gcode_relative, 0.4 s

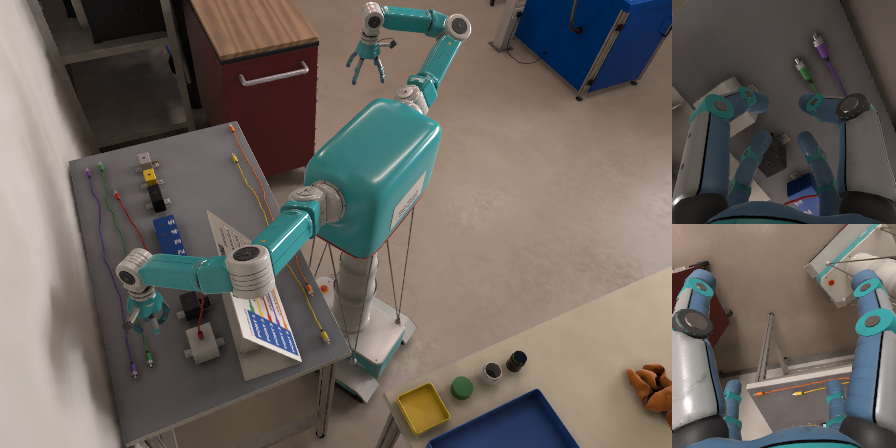R 282 -392 318, 0 0 -100, 0 100 0, 126, tips 0 -73 123, 72 0 123, 0 72 123, -72 0 123. L 220 714 187, -8 17 -98, 34 93 13, 38, tips 0 26 123, 26 0 123, 0 -25 123, -26 0 123. Base. Camera -469 993 1419, 31 -54 -78, -82 -57 6

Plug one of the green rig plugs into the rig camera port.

T2 G91 G1 X14.2 Y10.5 Z-29.0 A9.4 B4.9 C12.0 S37.7
